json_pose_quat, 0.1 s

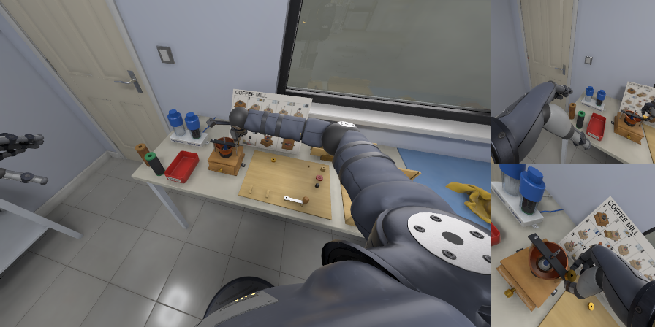R 670 -227 161, 0 1 -100, 94 -34 0, 13, tips 15 28 125, 15 66 126, 7 45 70, -10 42 61, -22 41 56. L 542 296 401, 28 -70 -65, -95 -12 -28, 96, tips 15 12 123, 21 -106 124, 4 -106 125, -13 -107 122, -28 -104 102. Base. Head -24 49. Camera 122 -32 672, 60 -27 -75, -41 -91 0
{"right": {"position": [0.670, -0.227, 0.161], "rotation": [0.002, -0.819, -0.574, -0.003], "gripper": 0.013, "thumb": [0.015, 0.028, 0.125], "index": [0.015, 0.066, 0.126], "middle": [0.007, 0.045, 0.070], "ring": [-0.010, 0.042, 0.061], "little": [-0.022, 0.041, 0.056]}, "left": {"position": [0.542, 0.296, 0.401], "rotation": [0.163, 0.644, -0.642, 0.383], "gripper": 0.096, "thumb": [0.015, 0.012, 0.123], "index": [0.021, -0.106, 0.124], "middle": [0.004, -0.106, 0.125], "ring": [-0.013, -0.107, 0.122], "little": [-0.028, -0.104, 0.102]}, "base": [0.000, 0.000, 0.000], "head": [-0.418, 0.853]}

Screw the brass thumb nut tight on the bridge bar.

{"right": {"position": [0.670, -0.227, 0.162], "gripper": 0.016, "thumb": [0.009, 0.026, 0.125], "index": [0.022, 0.068, 0.126], "little": [-0.022, 0.041, 0.055]}}
